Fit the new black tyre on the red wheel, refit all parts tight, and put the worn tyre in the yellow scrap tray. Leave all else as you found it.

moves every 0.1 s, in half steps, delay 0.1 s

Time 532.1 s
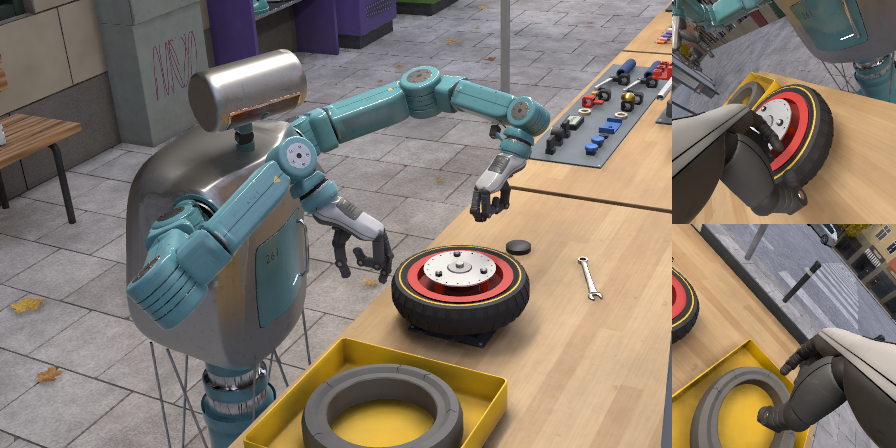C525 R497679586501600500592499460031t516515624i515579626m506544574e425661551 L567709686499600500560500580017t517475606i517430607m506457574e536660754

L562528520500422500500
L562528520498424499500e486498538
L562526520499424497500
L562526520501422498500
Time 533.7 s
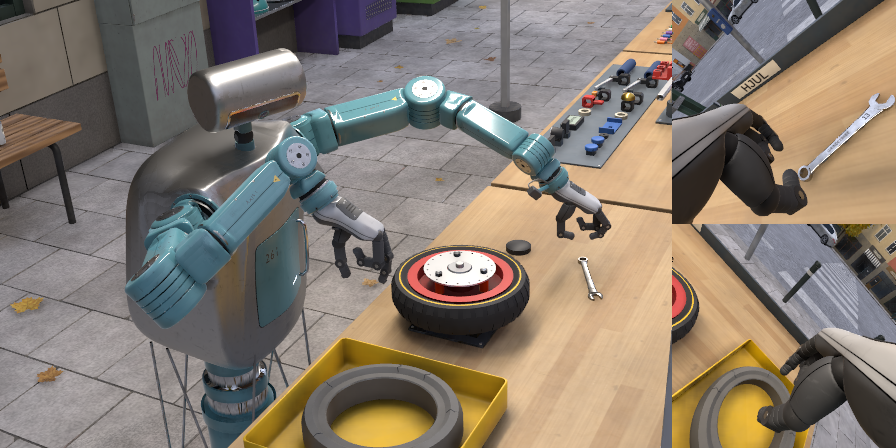C525 R497679586501600500592499460031t516515624i515579626m506544574e424660551 L616735702500600500400500509017t517475606i517430607m506457574e538667750

L500520500
hold
hold
L501512503
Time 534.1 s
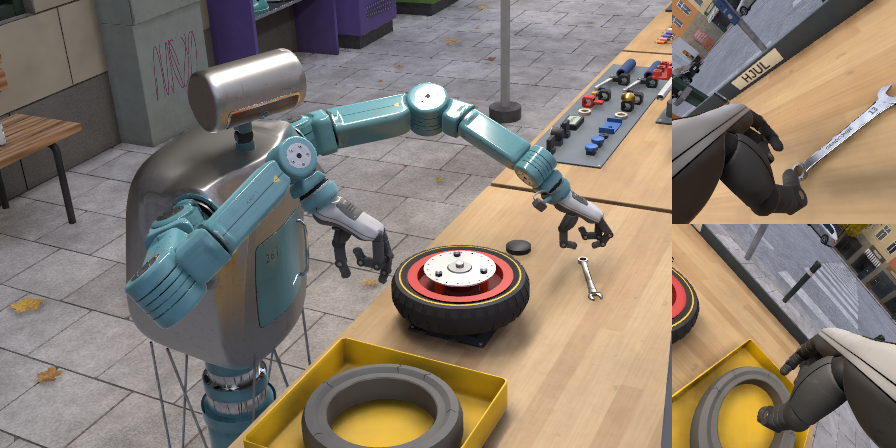C525 R497679586501600500592499460031t516515624i515579626m506544574e424660551 L617738702500600500400500508017t517475606i517430607m506457574e538669749

L501522503502498501500
L500528504
L501528503500498500500
L500526504
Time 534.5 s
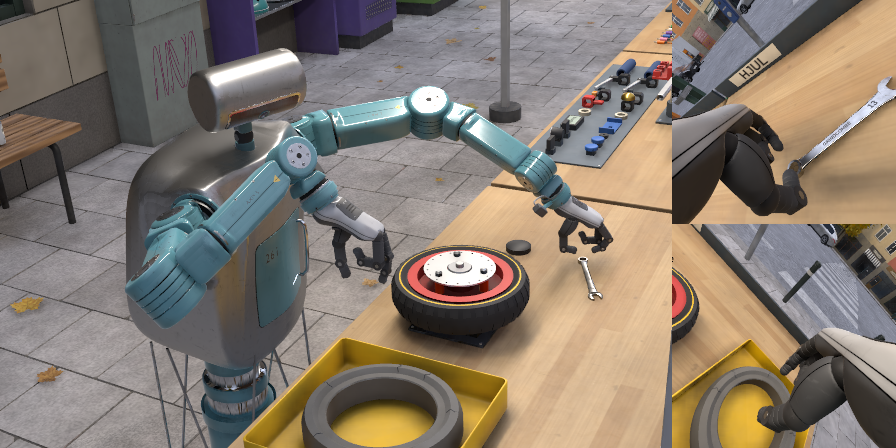C525 R497679586500600500592499460031t516515624i515579626m506544574e424660551 L617743703500600501400500507017t517475606i517430607m506457574e539672748

L501522503
L502520501
L500518500e499516502
L500510500
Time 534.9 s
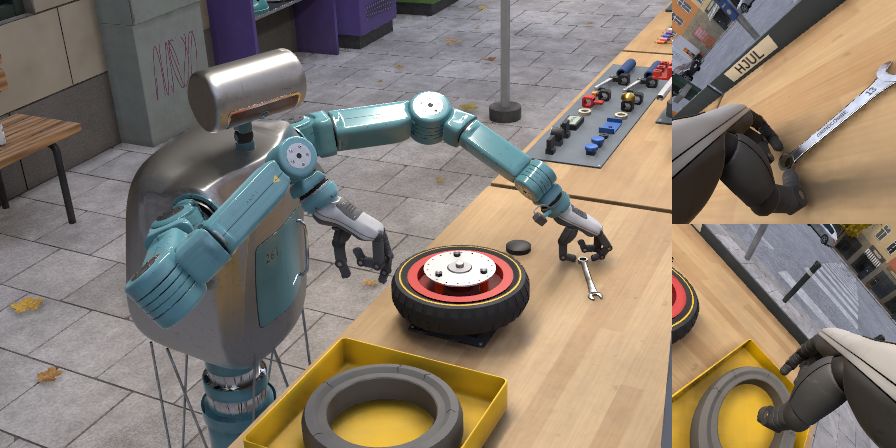C525 R497679586500600500592499460031t516515624i515579626m506544574e424660551 L617748703500600500400500506017t517475606i517431607m506457574e539674748

hold
Li500500501
hold
Lt500498500i500502501
Lt500495501i500504501
Li500504501
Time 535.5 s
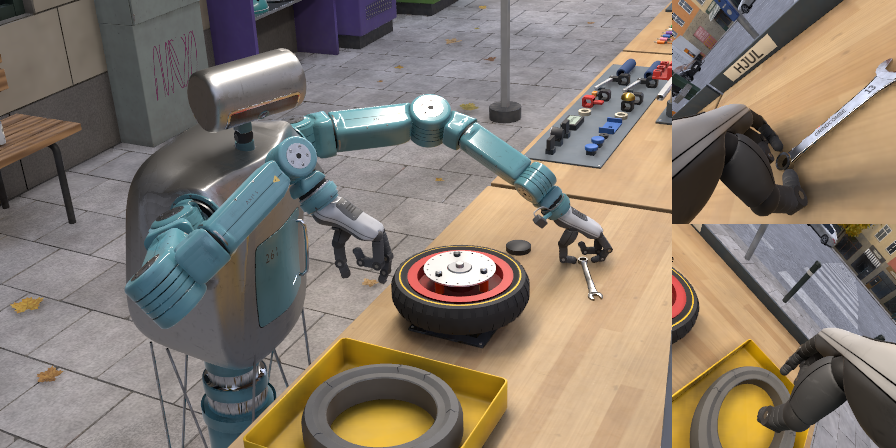C525 R497679586501600500592499460031t516515624i515579626m506544574e424660551 L617748703500600500400500506016t517475606i517431607m506457574e539675748

Li500504500
Li501505500
Lt501498500
Lt501498500i501504501
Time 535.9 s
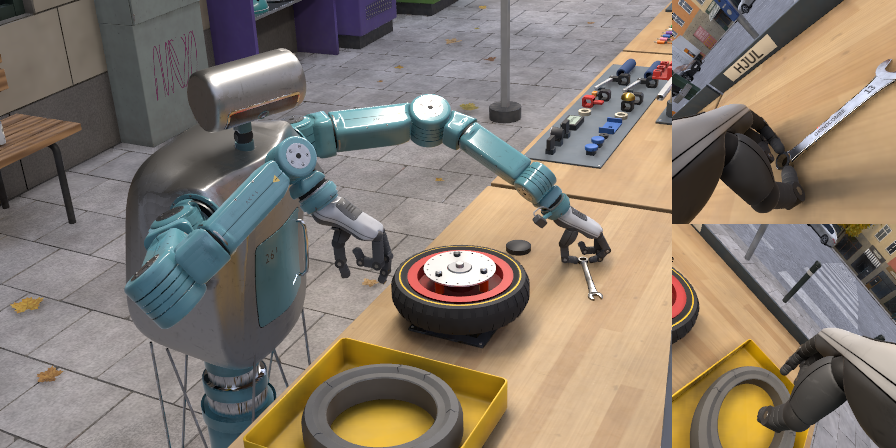C525 R497679586501600500592499460031t516515624i515579626m506544574e424660551 L617748703500600500400500506009t517471607i518437607m506457574e539675748

Lt500497500i500504501
Lt500501500i499500500
Lt500499499i500502499m500500499
Lt501496498i501503498m500500497
Lt501495498i501504498
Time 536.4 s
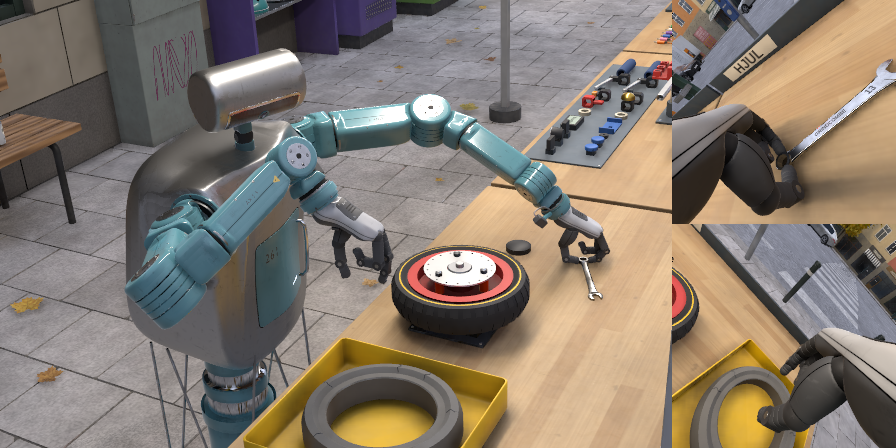C525 R497679586501600500592499460031t516515624i515579626m506544574e424660551 L617748703500600500400500506006t518469606i518439607m506457572e539675748

Lt501495498i501506498m500500497
Lt500495498m500500497
Lm500500497
Lm500500497
hold
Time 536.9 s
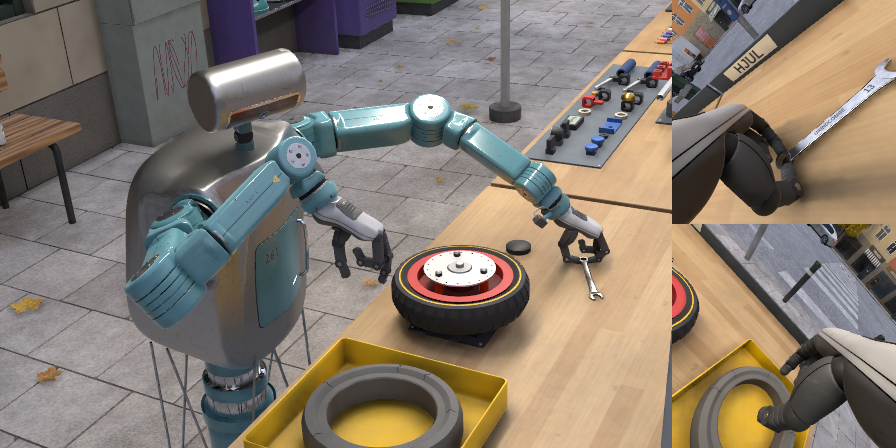C525 R497679586501600500592499460031t516515624i515579626m506544574e424660551 L617748703501600500400501506006t518468606i518439607m506457567e539675748

L498504499m500500497
L498496499
L497482496m500500497
L499458493
L500438488
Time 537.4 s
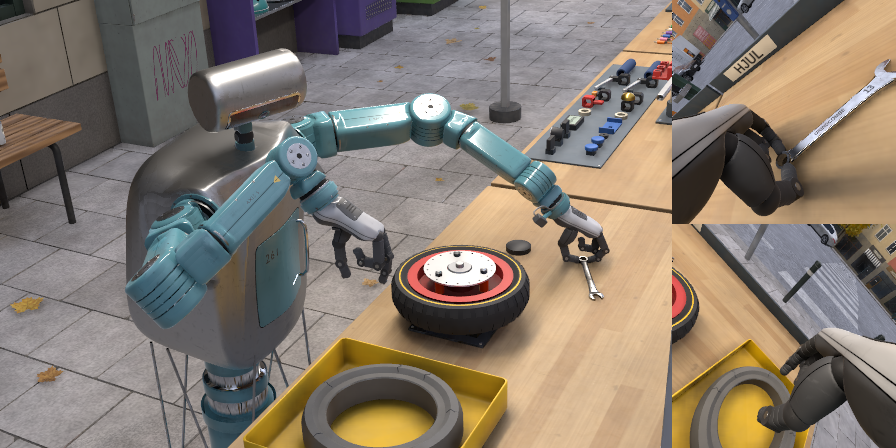C525 R498679586500600500592500460031t516515624i515579626m506544574e424660551 L617746702500600500400500506006t518468606i518439608m506456564e539673749

L499420477m500499499
L497412464
L497412448
L496418441e499460456
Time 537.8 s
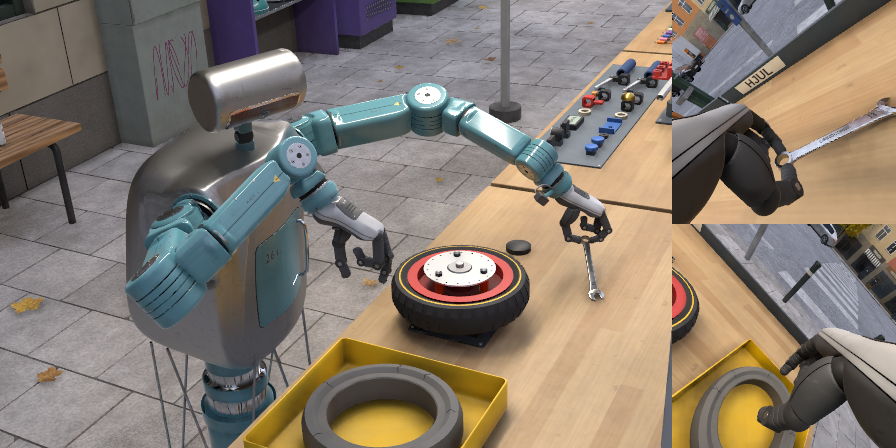C525 R497679586500600500592499460031t516515624i515579626m506544574e424660551 L616729697500600500400500506006t518468606i518439608m506456563e538666746

L497428435
L496436436
L497436452
L498430474
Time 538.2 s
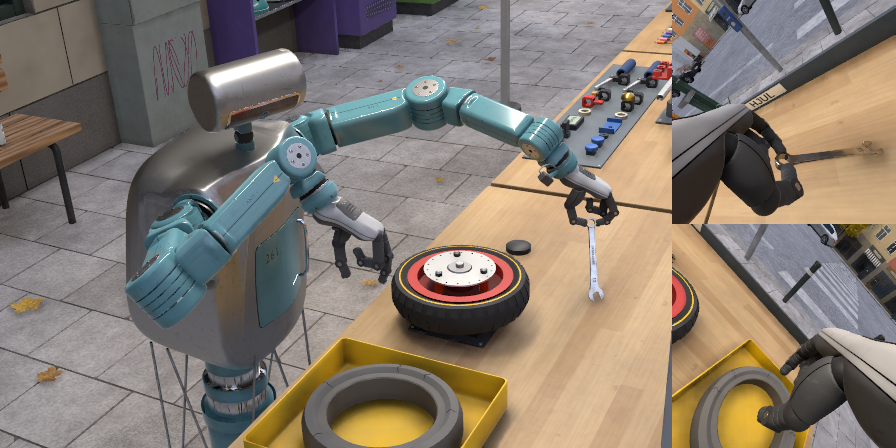C525 R497679586500600500592500460031t516515624i515579626m506544574e424660551 L615714683500600500400500506006t518468606i518439608m506456563e538659735

L501414489
L502400496
Re502500501 L500390500e484456471
L497388501e482454463
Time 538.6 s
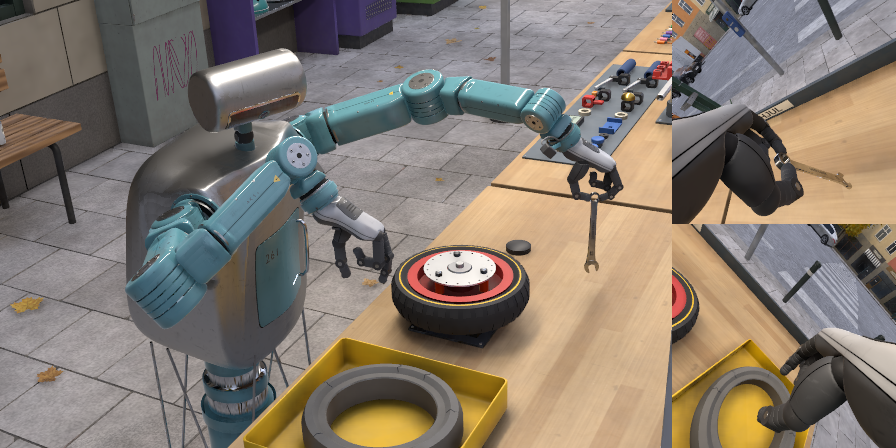C525 R497679586500600500592499460031t516515624i515579626m506544574e424660551 L616694681500600500400500506006t518468606i518439608m506456563e536652730

L486398497500496500500
L472418493500492500500
L448442490500486500500
L425464486500478500500
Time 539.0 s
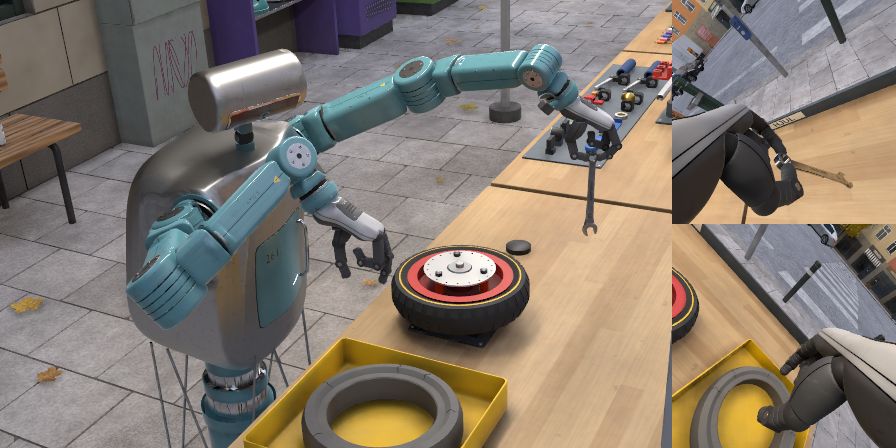C525 R497679586500600500592500460031t516515624i515579626m506544574e424661551 L611674680500600500400500502006t518468606i518439608m506456563e532643727

L404484484500472500500
L390496480500468500500e475454532
L382500478502468501500e472456517
L379500479501466503500e474462502
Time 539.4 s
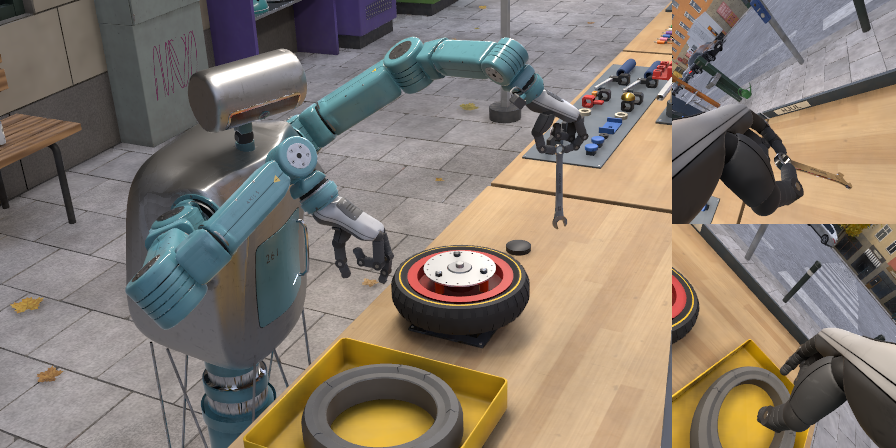C525 R498679586500600500592500460031t516515624i515579626m506544574e424660551 L590671677501600500402501482006t518468606i518439608m506456563e527634735

L380502477501466503500e475468491
L382502478499466502500e473466483
L388500479499468502500
L399500481501472503500
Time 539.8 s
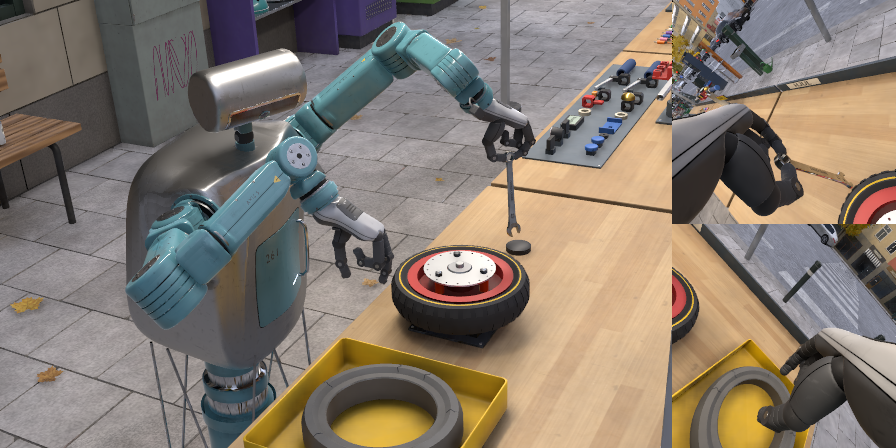C525 R497679586500600500592500460031t516515624i515579626m506544574e424660551 L565671672501600500409501458006t518468606i518439608m506456563e521627732

L418500482501478503500
L439502487501482503500
L461502492501488503500
L480504496
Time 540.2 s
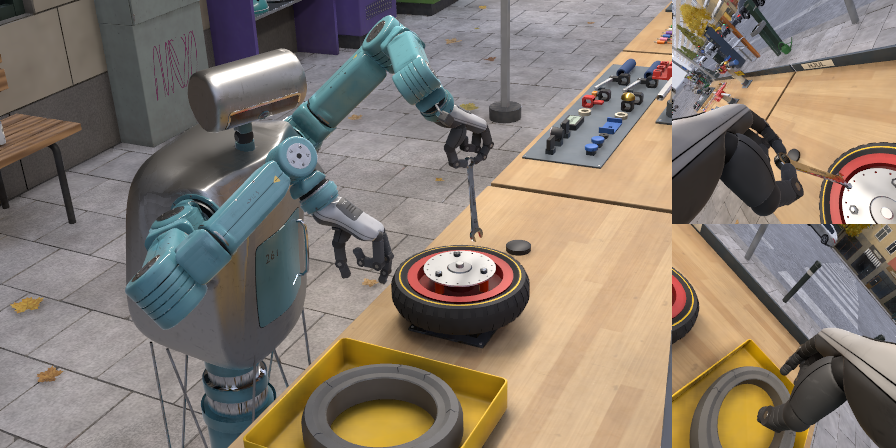C525 R497679586500600500592499460031t516515624i515579626m506544574e424660551 L549671670501600500417501445006t518468606i518439608m506456563e518624727

L492504498499498502500
Lt499496498i501507496m500499500
hold
hold
